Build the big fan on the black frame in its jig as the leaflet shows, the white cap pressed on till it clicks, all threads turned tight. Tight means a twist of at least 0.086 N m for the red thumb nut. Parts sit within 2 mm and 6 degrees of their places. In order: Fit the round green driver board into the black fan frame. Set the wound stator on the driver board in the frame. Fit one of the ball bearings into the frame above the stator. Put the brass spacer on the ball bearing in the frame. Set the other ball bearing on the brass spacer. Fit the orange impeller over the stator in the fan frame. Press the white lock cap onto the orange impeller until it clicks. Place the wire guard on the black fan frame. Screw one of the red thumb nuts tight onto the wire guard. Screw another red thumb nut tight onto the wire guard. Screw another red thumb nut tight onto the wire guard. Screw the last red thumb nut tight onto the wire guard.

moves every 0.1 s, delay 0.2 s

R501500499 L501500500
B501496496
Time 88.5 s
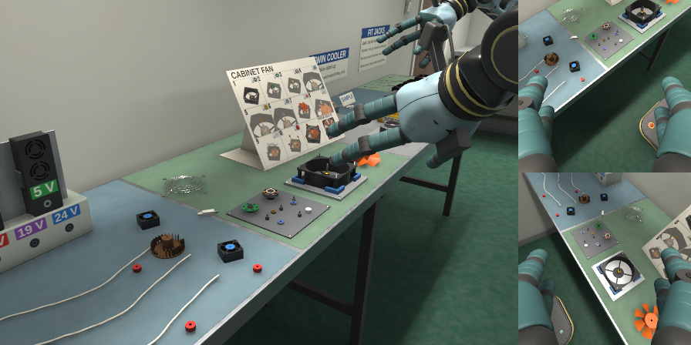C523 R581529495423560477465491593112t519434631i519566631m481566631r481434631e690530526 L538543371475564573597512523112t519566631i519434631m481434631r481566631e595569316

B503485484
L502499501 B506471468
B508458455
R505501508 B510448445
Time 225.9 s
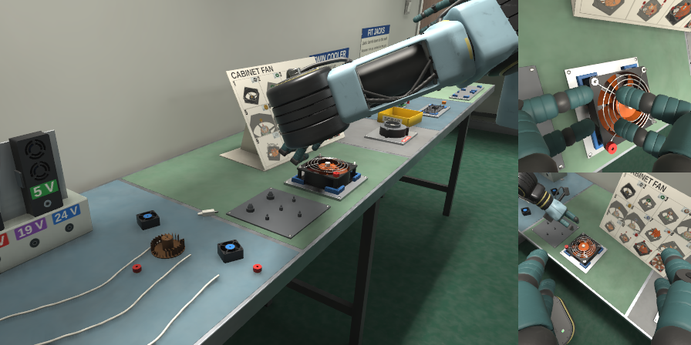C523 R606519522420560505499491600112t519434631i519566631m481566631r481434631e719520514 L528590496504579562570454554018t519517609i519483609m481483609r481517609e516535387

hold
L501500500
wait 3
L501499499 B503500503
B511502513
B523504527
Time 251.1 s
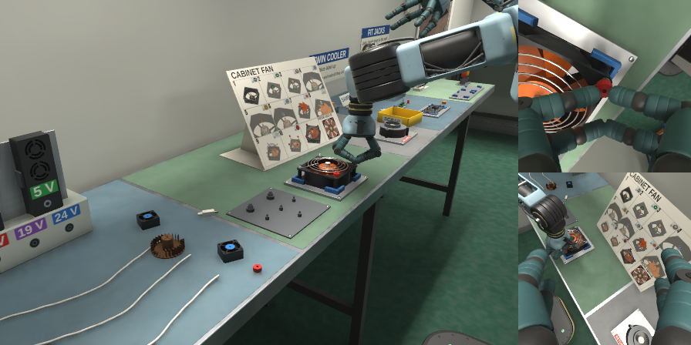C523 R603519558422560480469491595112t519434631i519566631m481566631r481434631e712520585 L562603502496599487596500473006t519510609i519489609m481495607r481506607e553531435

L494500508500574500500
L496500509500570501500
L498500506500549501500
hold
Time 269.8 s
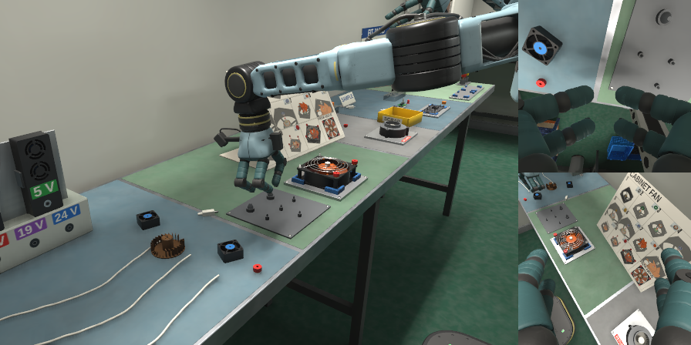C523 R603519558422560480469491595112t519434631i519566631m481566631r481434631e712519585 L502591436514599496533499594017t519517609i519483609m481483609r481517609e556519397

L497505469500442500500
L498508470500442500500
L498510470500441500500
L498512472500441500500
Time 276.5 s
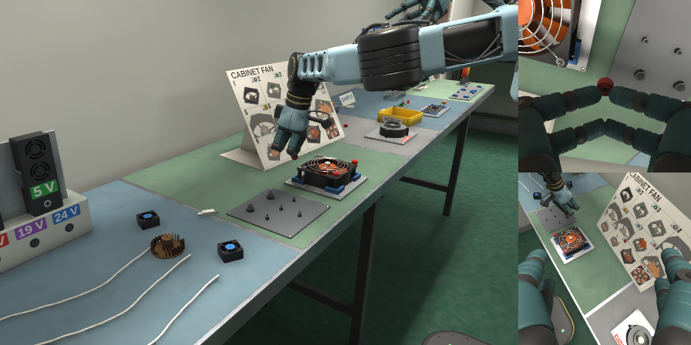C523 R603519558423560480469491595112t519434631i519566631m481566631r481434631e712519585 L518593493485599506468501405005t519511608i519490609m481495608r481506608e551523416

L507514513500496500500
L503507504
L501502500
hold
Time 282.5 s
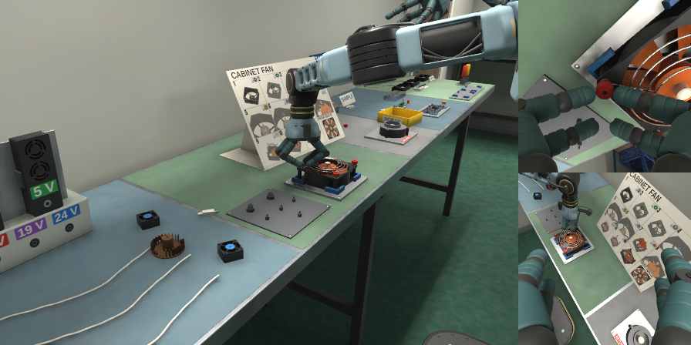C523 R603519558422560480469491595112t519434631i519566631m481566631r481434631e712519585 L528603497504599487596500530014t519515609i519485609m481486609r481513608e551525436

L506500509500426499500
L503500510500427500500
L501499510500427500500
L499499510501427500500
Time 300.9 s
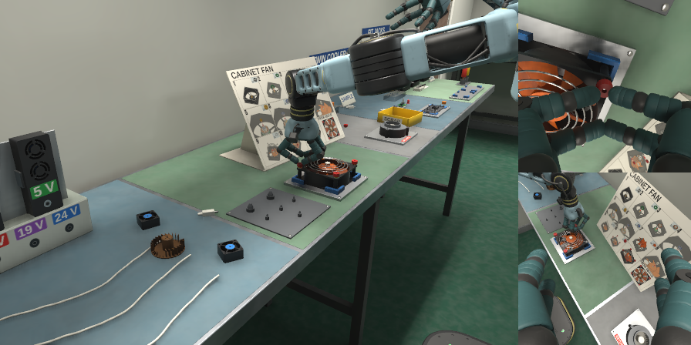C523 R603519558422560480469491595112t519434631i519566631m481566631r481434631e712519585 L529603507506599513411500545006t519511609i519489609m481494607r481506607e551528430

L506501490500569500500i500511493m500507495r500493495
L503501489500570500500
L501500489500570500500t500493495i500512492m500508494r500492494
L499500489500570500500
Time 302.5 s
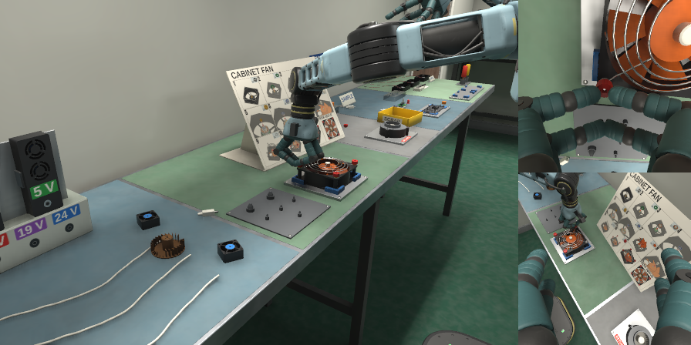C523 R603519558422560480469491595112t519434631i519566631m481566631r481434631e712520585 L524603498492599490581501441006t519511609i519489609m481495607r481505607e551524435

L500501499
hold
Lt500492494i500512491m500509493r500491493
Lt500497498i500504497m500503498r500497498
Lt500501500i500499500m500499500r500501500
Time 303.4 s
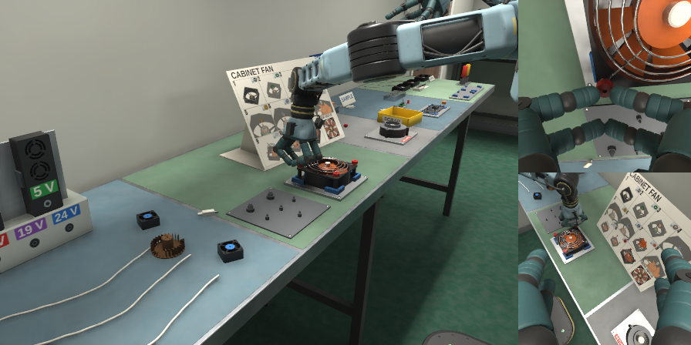C523 R603519558422560480469491595112t519434631i519566631m481566631r481434631e712520585 L523603498491599490572500430009t519513608i519487608m481493607r481508608e551523435

Li500500501m500495501r500505501
Lm500496502r500504502
Li500501500
Lm500498501r500502501
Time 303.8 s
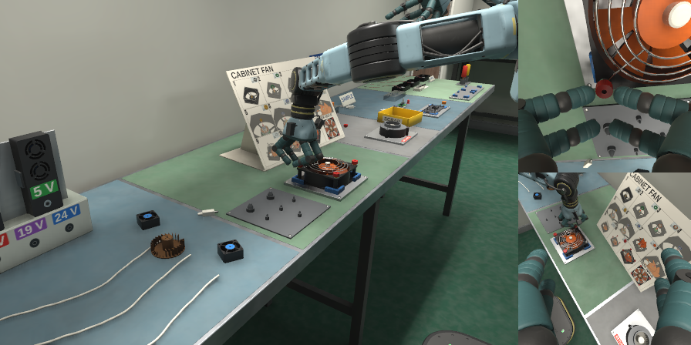C523 R603519558422560480469491595112t519434631i519566631m481566631r481434631e712520585 L523603498491599490572500431014t519515609i519484609m481488607r481513608e551523435

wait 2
L501492499502500500500
L501485498505499501500
L501483498512498502500
L500485497519497503500
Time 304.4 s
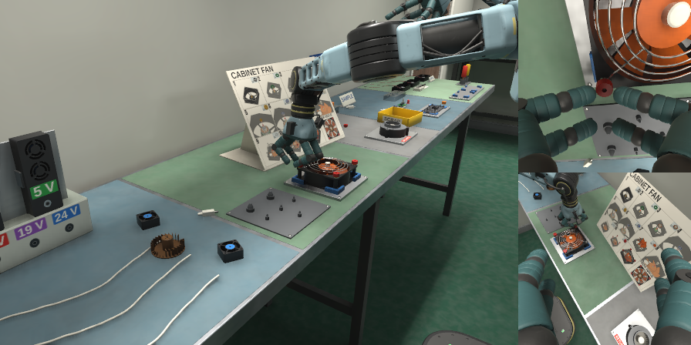C523 R603519558422560480469491595112t519434631i519566631m481566631r481434631e712520585 L523602499490599491572501431014t519515608i519485609m481485609r481515609e550523434

L501487496525496503500
L501487496528496504500
L502487496529496504500
L502487496529496505500
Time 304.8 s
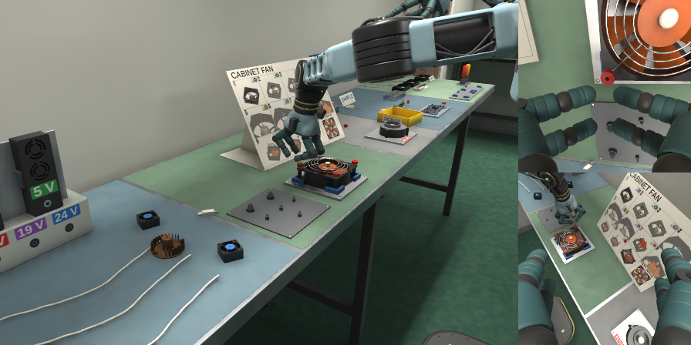C523 R603519558422560480469491595112t519434631i519566631m481566631r481434631e712519585 L523597498487598513574519436014t519515608i519485609m481485609r481515609e550521422

L503488496528496505500
L504489496526496505500
L507492495520497504500
L510495495514498502500
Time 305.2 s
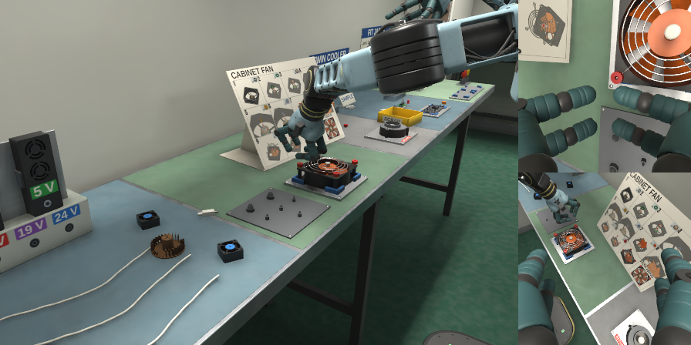C523 R603519558422560480469491595112t519434631i519566631m481566631r481434631e712520585 L524593498480588544575543450014t519515608i519485609m481485609r481515609e553521405

L508497496
hold
L502499499501500500500
hold
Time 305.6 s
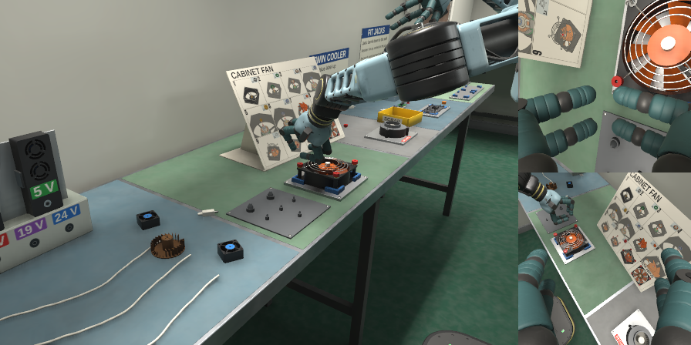C523 R603519558422560480469491595112t519434631i519566631m481566631r481434631e712520585 L526591497476579557575552459014t519515608i519485609m481485609r481515609e557522396

hold
hold
Re492511500
Re485525500
Re477536499 L501500500
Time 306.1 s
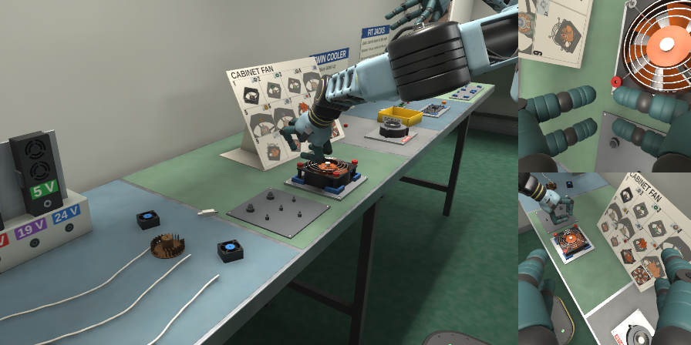C523 R603519558422560480469491595112t519434631i519566631m481566631r481434631e712520585 L526591497476579557575552460014t519515608i519485609m481485609r481515609e558521395

Re472542497
Re465545493
Re465542491
hold
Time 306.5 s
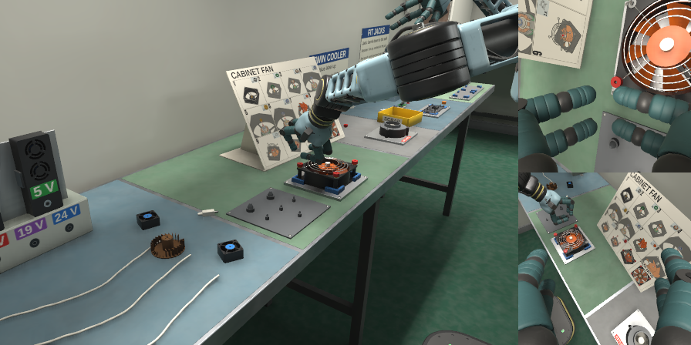C523 R603519558423560479468491594112t519434631i519566631m481566631r481434631e706530585 L526591497476579557575552460014t519515608i519485609m481485609r481515609e558522396

Re486514496
hold
hold
hold
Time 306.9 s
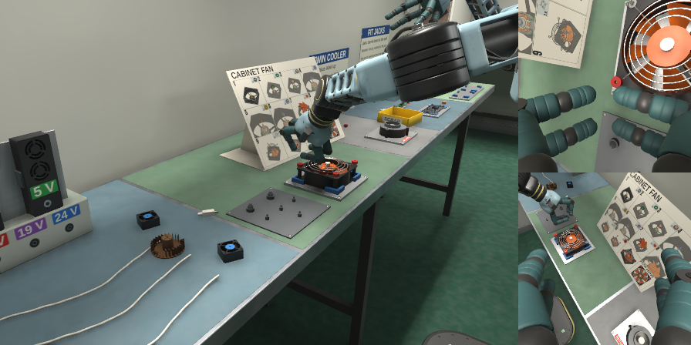C523 R603519558423560480468491595112t519434631i519566631m481566631r481434631e697541583 L526591497476579557575552460014t519515608i519485609m481485609r481515609e558522395

hold
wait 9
B501499506
B505496520
B509492536
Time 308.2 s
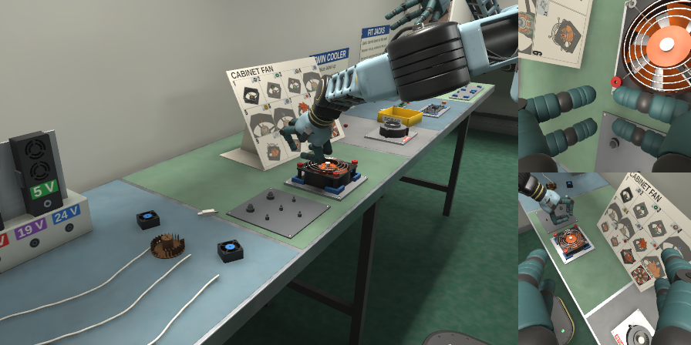C523 R603519558423560480468491595112t519434631i519566631m481566631r481434631e697541583 L526591497476579557575552460014t519515608i519485609m481485609r481515609e558522395

B512489550
B515488560
B517487567
B517486569
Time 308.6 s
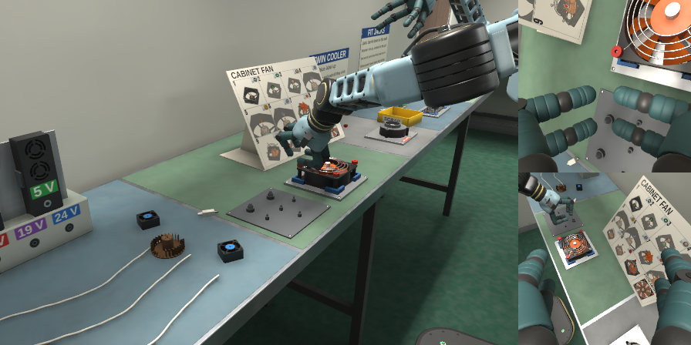C523 R591519555425560471457491590112t519434631i519566631m481566631r481434631e684541589 L522591485470579554580552469014t519515608i519485609m481485609r481515609e564522390

B516486568
B515487562
B513489552
B510492539
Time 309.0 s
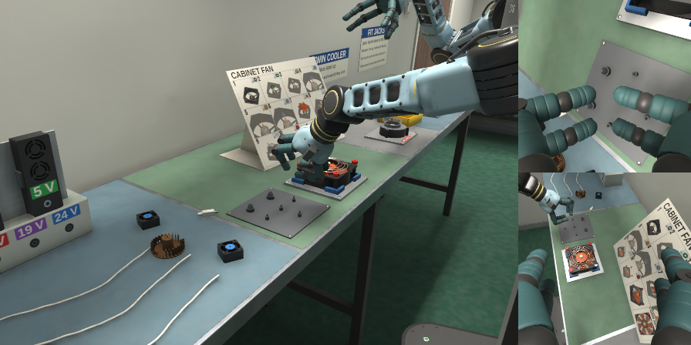C523 R571519546433560456440491579112t519434631i519566631m481566631r481434631e656541599 L518591464459579546584552486014t519515608i519485609m481485609r481515609e578522379

B506496524
hold
hold
hold
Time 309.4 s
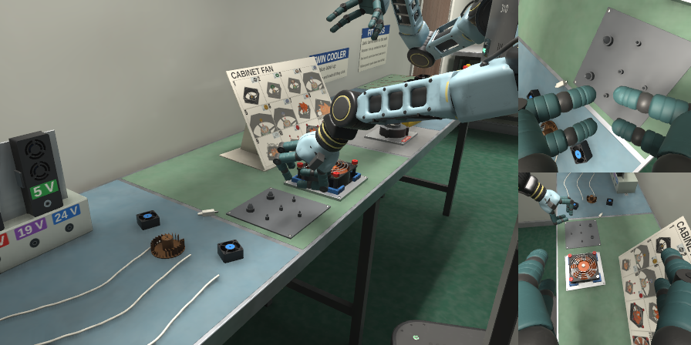C523 R561519541438560449432492573112t519434631i519566631m481566631r481434631e637541602 L517591453455579542585552494014t519515608i519485609m481485609r481515609e588522374

hold
hold
hold
hold
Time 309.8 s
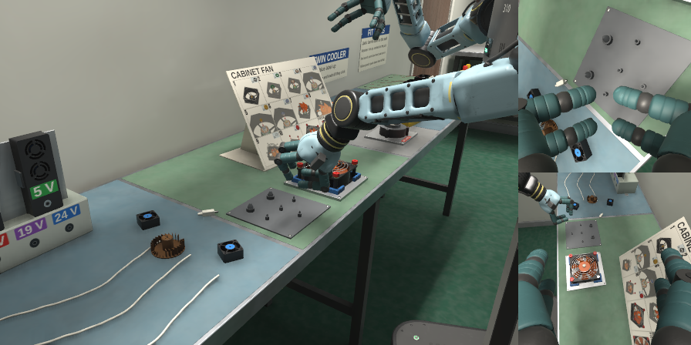C523 R562519540438560450432491573112t519434631i519566631m481566631r481434631e637541602 L518591453455579542585552494014t519515608i519485609m481485609r481515609e588522374

hold
R506506507t500502500i500498500m500498500r500502500
R511515517t500512500i500488500m500488500r500512500
R517527529
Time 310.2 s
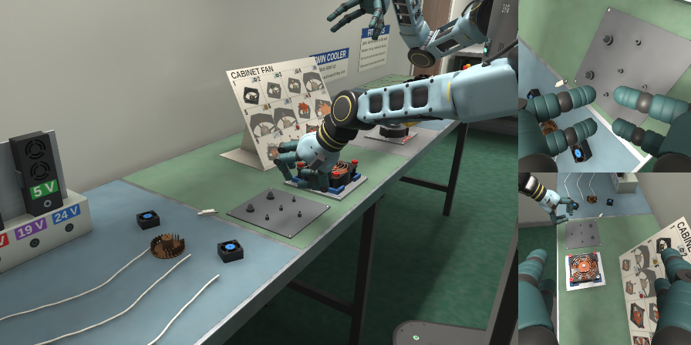C523 R562519541438560449432491573112t519434631i519566631m481566631r481434631e637541602 L518591453455579542585552494014t519515608i519485609m481485609r481515609e588522374

R522535538t500511500i500489500m500489500r500511500e551530489
R526541544t500511499i500490499m500490499r500510499e553539478
R528545548t500511497i500489499m500489499r500511499
R528547550501500499500t500511491i500489494m500489494r500511494
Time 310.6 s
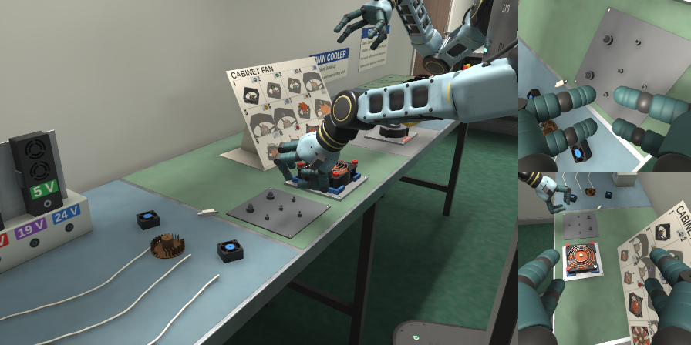C523 R568528551438559449432491573090t519448631i519553632m481553632r481447632e650547601 L518591453455579542585552494014t519515608i519485609m481485609r481515609e588522374

R528548550503498497500t500517483i500487487m500487487r500513487
R528546549506493494500t500515484i500484483m500484483r500516483
R527544548509488490500t500511488i500487485m500487485r500513485
R525542546513483488500t500508493i500490489m500490489r500510489
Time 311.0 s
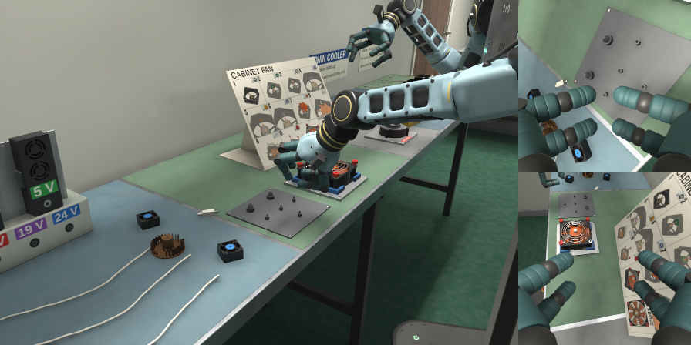C523 R577544568439560449431491572055t519467619i519538624m481538624r481462624e667560590 L518591453455579542585552494014t519515608i519485609m481485609r481515609e588522374

R523540544515480487500t500508496i500492493m500492493r500508493e508473522
R523539543517479487500t500509498i500492496m500492496r500508496e508466527
R523538543518479487500t500505499i500491498m500491498r500509498e509460528
R524538542519479489500t500503499i500498498m500498498r500502498e508460525
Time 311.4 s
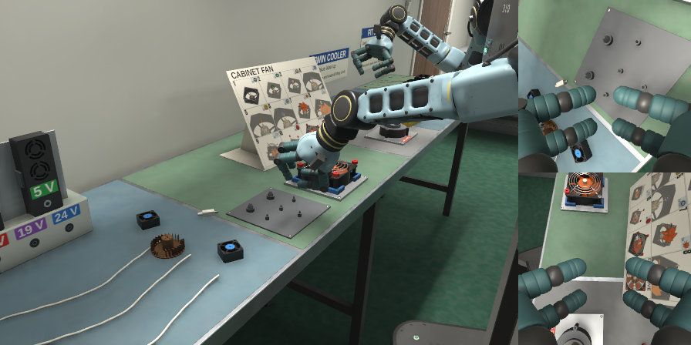C523 R586559584458574448417492555031t519478609i519525610m481525610r481475610e672557591 L517591453455579542585552494014t519515608i519485609m481485609r481515609e588522374

R523538542520478490500t500507497i500493495m500493495r500507495
R521538542521478492500t500501500i500497499m500497499r500503499
R518538543521479493500t500503498i500493497m500493497r500507497
R514537546521479494500t500499501i500500501m500500501r500500501
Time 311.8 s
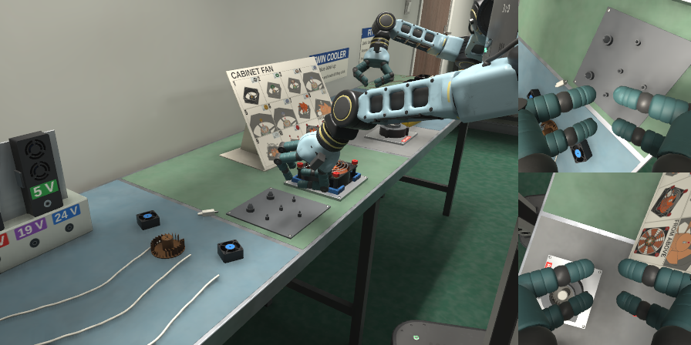C523 R594573599481589458405494530017t519485607i519518607m481518607r481482607e676544600 L518591453455579542585552494014t519515608i519485609m481485609r481515609e588522374

R507535547521479495500t500498502i500501503m500501503r500499503
R495530548522478497500i500502503m500502503r500498503
R481524547522478499500e474474516
R468519544522479501500e466482513
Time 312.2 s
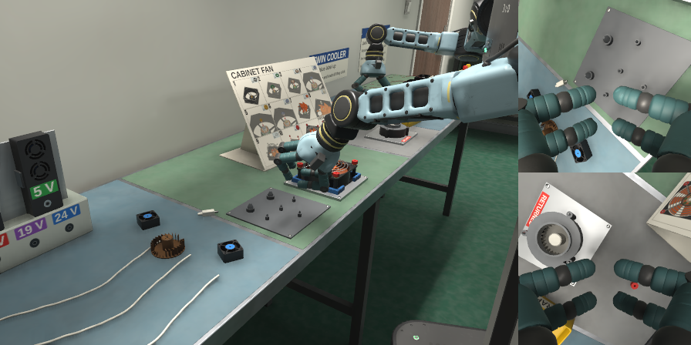C523 R598586615496597477400497504016t519484609i519516608m481516608r481484608e674538603 L518591453455579542585552494014t519515608i519485609m481485609r481515609e588522374

R461518539522480502500e463501505
R463526530519482503500
R470537520516485503500
R481540511511490503500
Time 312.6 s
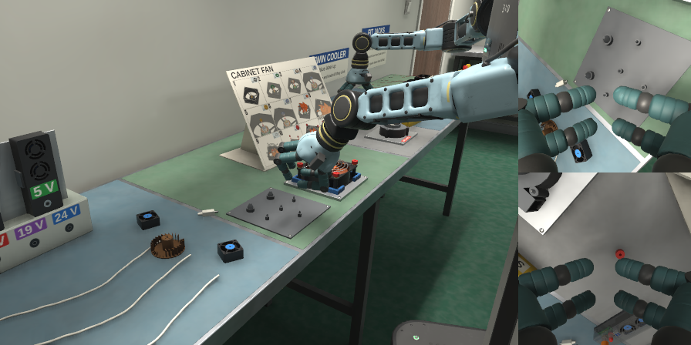C523 R588594631499600501402499478018t519483609i519517609m481517609r481483609e664532608 L517591453455579542585552494014t519515608i519485609m481485609r481515609e588522374

R489535504
R495522500
hold
hold
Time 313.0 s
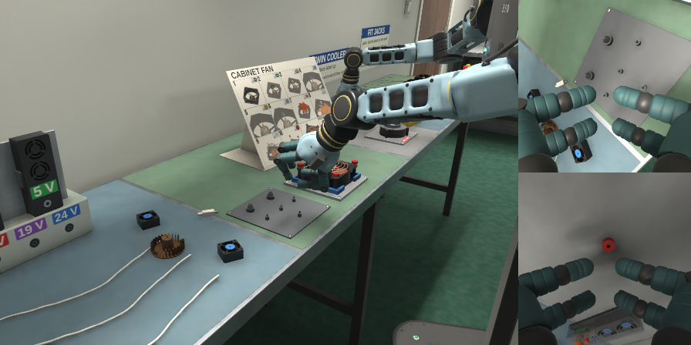C523 R582607635496599512406501467018t519483609i519517609m481517609r481483609e656540605 L518591453455579542585552494014t519515608i519485609m481485609r481515609e588522374

hold
hold
hold
hold
R501499499
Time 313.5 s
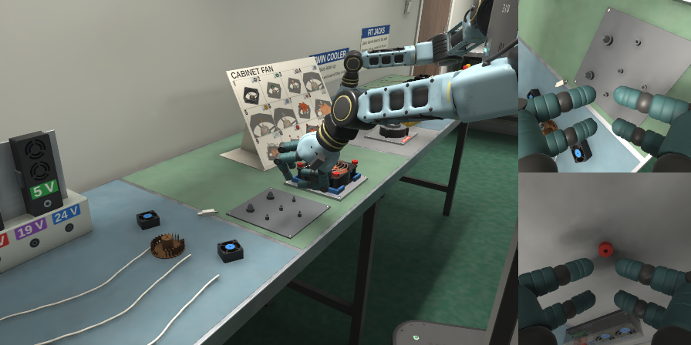C523 R581609635495599513406500467018t519483609i519517609m481517609r481483609e656541605 L518591453455579542585552494014t519515608i519485609m481485609r481515609e588522374

R502498499
hold
hold
R501499499
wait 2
R500506501
R499513502
R499518502
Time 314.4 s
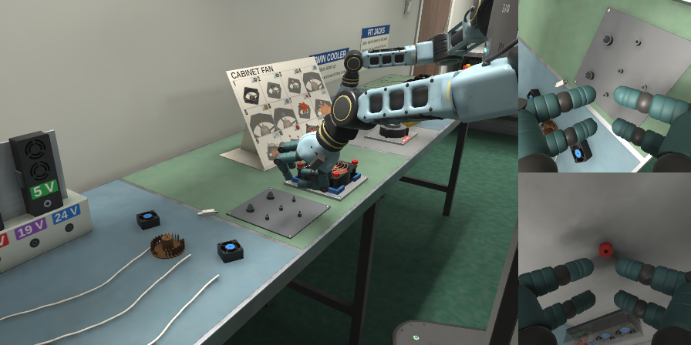C523 R582608635495599513406500467018t519483609i519517609m481517609r481483609e656541605 L518591453455579542585552494014t519515608i519485609m481485609r481515609e588522374

R499517500
R500511500
hold
hold
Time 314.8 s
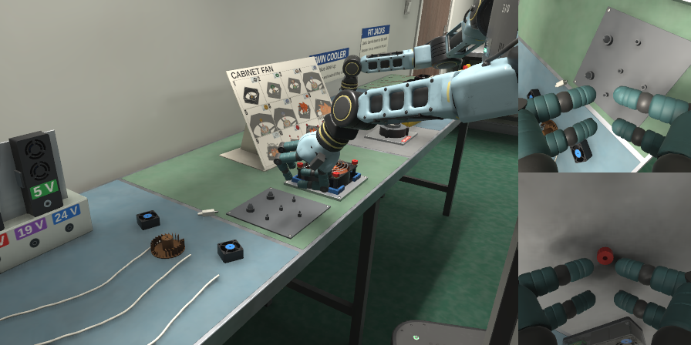C523 R581614636496599513406500467018t519483609i519517609m481517609r481483609e654544603 L518591453455579542585552494014t519515608i519485609m481485609r481515609e588522374

hold
hold
Rt500505500i500495500m500495500r500505500
R501499499500499500500
Rt500505500i500495500m500495500r500505500
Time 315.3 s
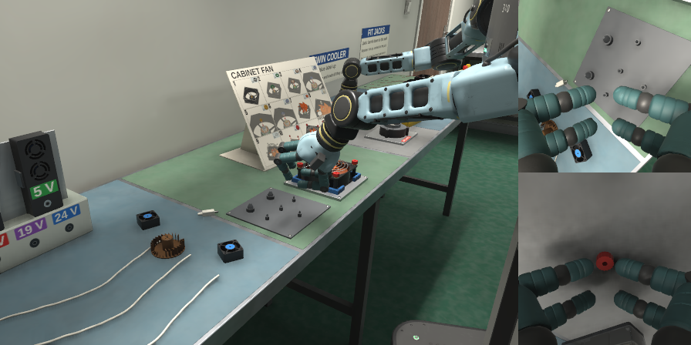C523 R581615636495599513406500467017t519483609i519517609m481517609r481483609e654544603 L518591453455579542585552494014t519515608i519485609m481485609r481515609e588522374

R501499499500498500500t500505500i500495500m500495500r500505500
Rt500500499i500501500m500495500r500505500
R501500500500498500500t500499499m500495500r500505500
Ri500501499m500495500r500505500
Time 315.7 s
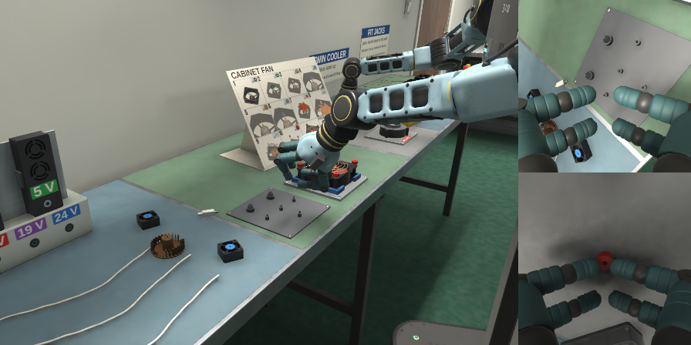C523 R581615636495599513406500466008t519489610i519512610m481511609r481490609e654544603 L518591453455579542585552494014t519515608i519485609m481485609r481515609e588522374

R501500500501498500500t500502500i500497499m500499499r500501499
Rt500504498i500494497m500498497r500502497
Rr500502497
Rm500497498r500503498
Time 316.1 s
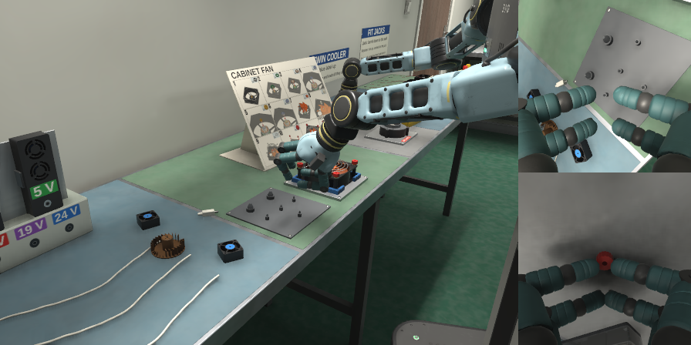C523 R581615636495599513407500464008t519489609i519513609m481507609r481493609e654544603 L518591453455579542585552494014t519515608i519485609m481485609r481515609e588522374

Rt500503499m500497498r500503498
Ri500495497
Rt500504498i500494497m500496497r500504497
R500500499i500493496e498492504
Rm500495497r500505497e497483509
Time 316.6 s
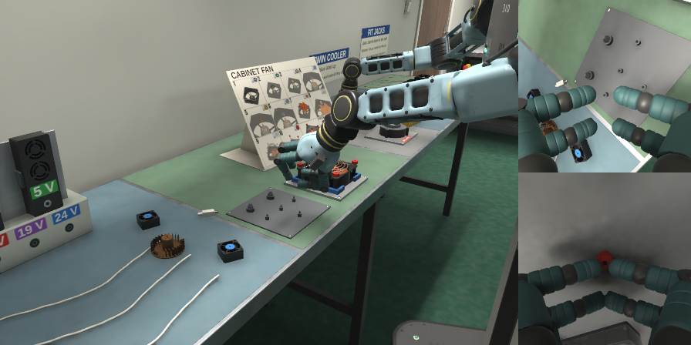C523 R581615636495599514407501463006t519490608i519511608m481506608r481494608e654544603 L518591453455579542585552494014t519515608i519485609m481485609r481515609e588522374

Rt500505497i500492495m500494496r500505496e496477511
Re496477510
Rt500506496i500491494m500494495r500506495e495479508
R502500500e495481507
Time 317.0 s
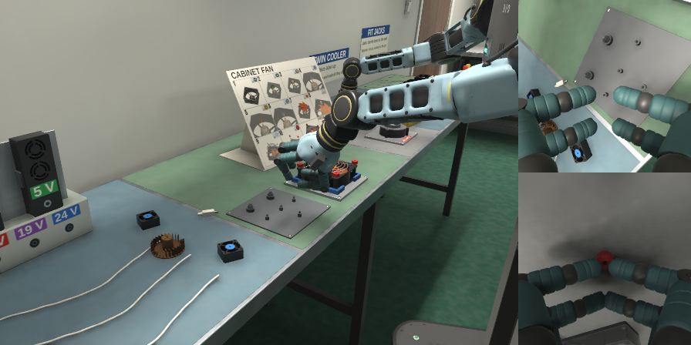C523 R581615636495599514407501463006t519490608i519511608m481506607r481494607e654539605 L518591453455579542585552494014t519515608i519485609m481485609r481515609e588522374

R502491500e499482506
R502479500
R504461496500495501500
R507448489500488501500
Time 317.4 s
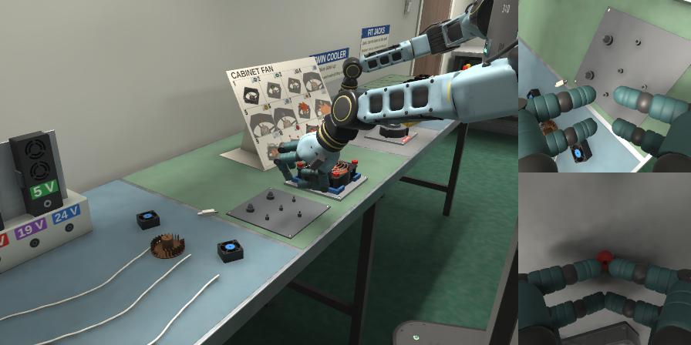C523 R581614636495599514407501463006t519490608i519511609m481505607r481494607e652532608 L518591453455579542585552494014t519515608i519485609m481485609r481515609e588522374

R514446477501478501500
R520452465502469502500
R525467455503462504500
R528482448505458505500
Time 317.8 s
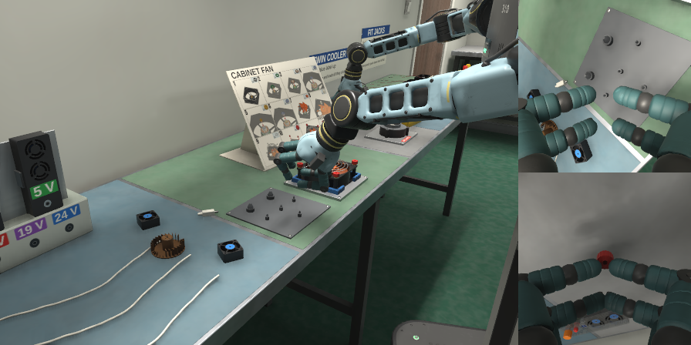C523 R583599633492599514412500453006t519490608i519511609m481505607r481494607e659521611 L518591454455579542585552494014t519515608i519485609m481485609r481515609e588522374

R525492443507457506500
R519498440508457506500
R508500438509457506500
R498500438510457506500
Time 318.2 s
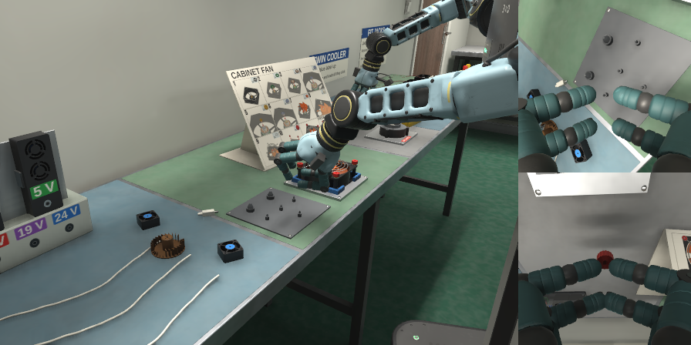C523 R591591616480597515443501418006t519490608i519511609m481505607r481494607e670502609 L518591453455579542585552494014t519515608i519485609m481485609r481515609e588522374

R489500438511457504500
R482500440512457503500
R476500442512457500500
R471499444511457497500
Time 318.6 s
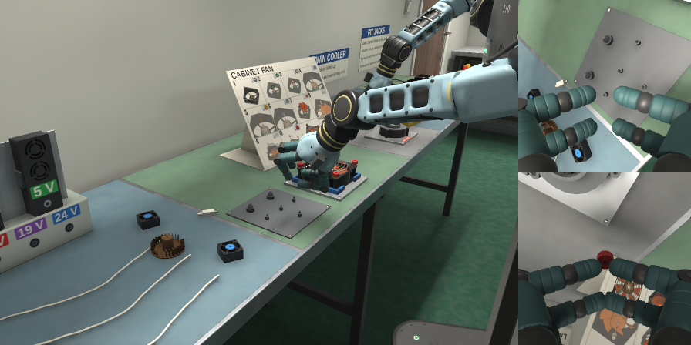C523 R591591595467594513490510401006t519490608i519511609m481505607r481494607e671499609 L518591453455579542585552494014t519515608i519485609m481485609r481515609e588522374

R468499445509457494500
R467499447507457492500e460572493
R466499448506457490500e450566485
R466499448504457488500i500490493m500493496r500507496e440556478
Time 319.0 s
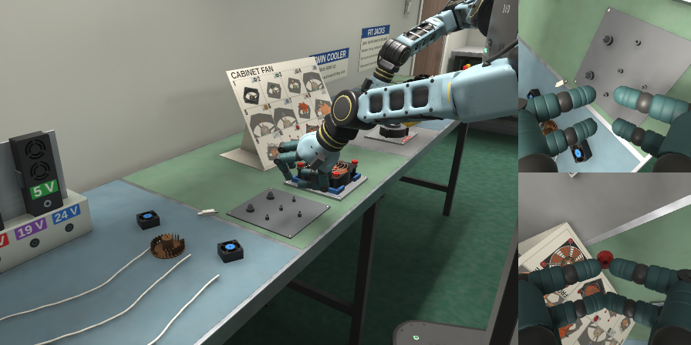C523 R581591576465593508541523412006t519490608i519511609m481505607r481494607e663518611 L518591453455579542585552494014t519515608i519485609m481485609r481515609e588522374

R466499447502457488500
R467499447501458487500
R467499447499457488500e434520466
R467499447498457489500
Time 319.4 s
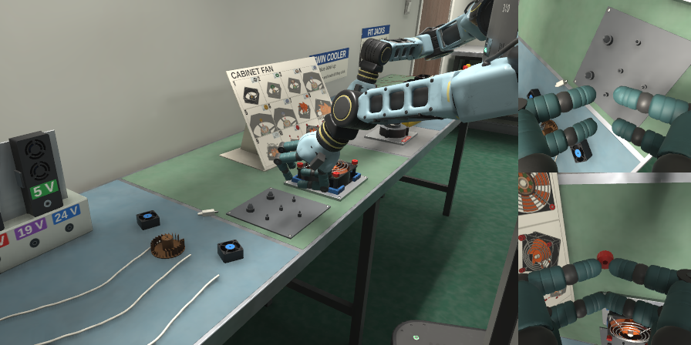C523 R569591558477597497581518445006t519490608i519511609m481505607r481494607e644539605 L518591453455579542585552494014t519515608i519485609m481485609r481515609e588522374

R466499447498457491500
R466501446498459494500
R466505446498465496500
R467510448499472498500
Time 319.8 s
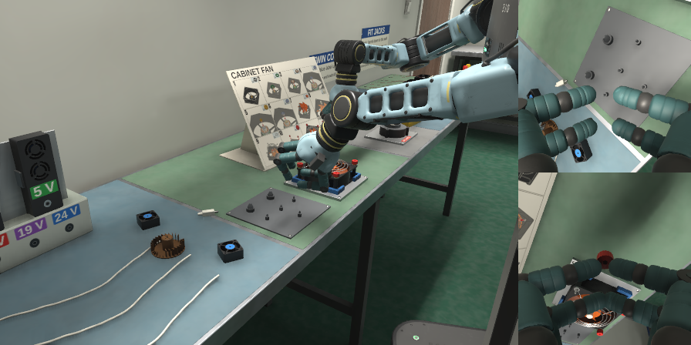C523 R557591539495599488600504492006t519490608i519511609m481505608r481494608e621544592 L517591453455579542585552494014t519515608i519485609m481485609r481515609e588521374

R474516458499482500500
R483520471
R491517485499497502500
hold
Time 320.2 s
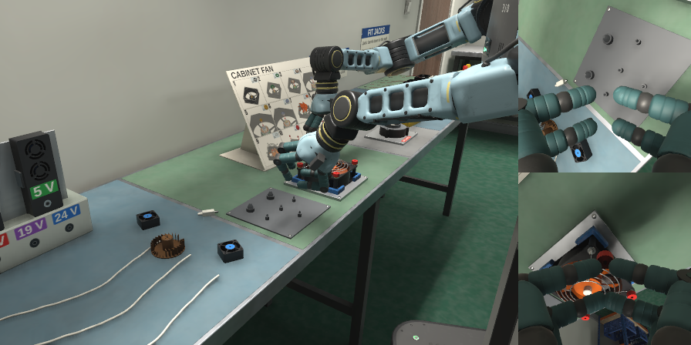C523 R546594521505599487596498529006t519490608i519511609m481505608r481494608e604544575 L517591453455579542585552494014t519515608i519485609m481485609r481515609e588521374

hold
hold
hold
hold
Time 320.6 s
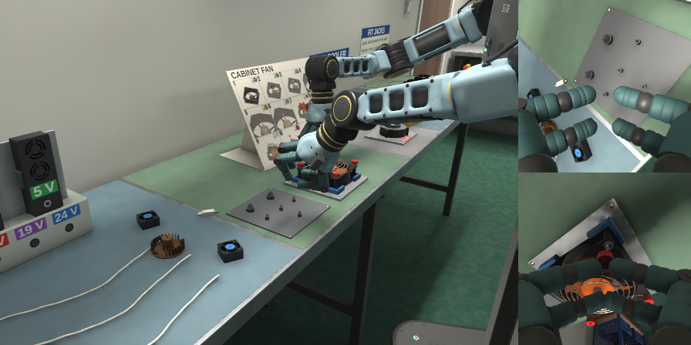C523 R543599517505599487595500532006t519490608i519511609m481505608r481494608e603545570 L518591453455579542585552494014t519515608i519485609m481485609r481515609e588521374

hold
hold
R502500502
hold
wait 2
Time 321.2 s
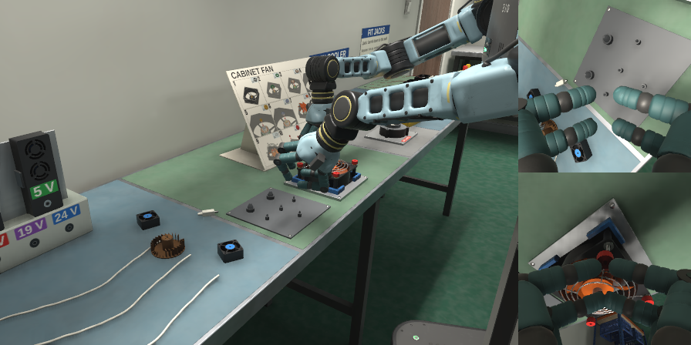C523 R543599518504599487595500532006t519490608i519511609m481505608r481494608e603545571 L517591453455579542585552494014t519515608i519485609m481485609r481515609e588521374

R502500502
R503501502
hold
R503502501
R502504501
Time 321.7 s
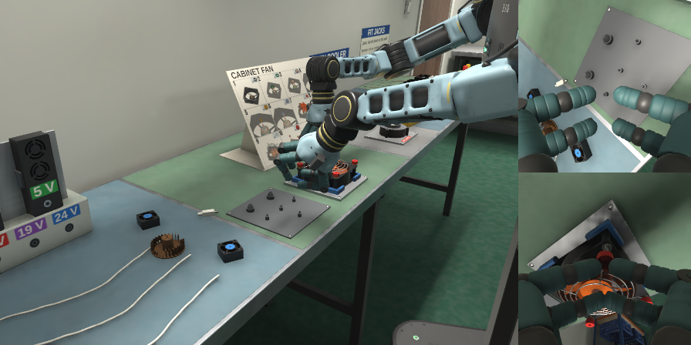C523 R544599518504599487595500532006t519490608i519511609m481505608r481494608e603545571 L517591453455579542585552494014t519515608i519485609m481485609r481515609e588521374

R501506501
R501507500
R501507500500504500500
R497505500500525500500
